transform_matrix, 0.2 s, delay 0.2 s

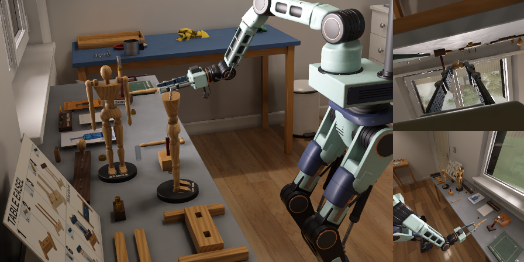R 577 -490 78, 99 -1 -17, 0 100 -6, 37. Base. Camera 858 1607 723, -18 -91 -37, -98 21 -5
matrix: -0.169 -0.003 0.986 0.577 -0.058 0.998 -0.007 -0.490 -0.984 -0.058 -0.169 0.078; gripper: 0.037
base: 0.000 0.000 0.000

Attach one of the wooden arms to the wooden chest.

matrix: -0.167 -0.005 0.986 0.577 -0.058 0.998 -0.005 -0.490 -0.984 -0.058 -0.167 0.106; gripper: 0.027
